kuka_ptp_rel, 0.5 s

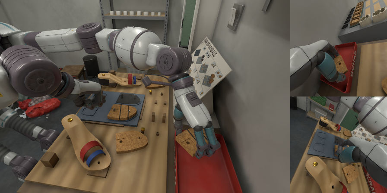R joints 140 51 -95 110 110 -57 -16, 692 -82 115, 0 1 -100, 31 95 1, 0, tips 44 95 117, 40 136 150, 8 50 80. L joints 134 7 -100 42 115 -48 -22, 1031 -112 85, 9 -7 -99, -62 78 -11, 77, tips 22 -10 153, 30 -106 155, 6 -107 155. Torso joints 282. Base. Camera 949 -414 463, -15 79 -59, 98 19 0

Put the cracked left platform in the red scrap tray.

R: PTP_REL {A1 -0.06, A2 0.04, A3 -0.01, A4 -0.01, A5 0.01, A6 0.03, A7 -0.07}
L: PTP_REL {A1 -1.58, A2 -3.35, A3 0.70, A4 -8.17, A5 1.25, A6 -0.53, A7 -3.52}
L: GRIP(61.6)
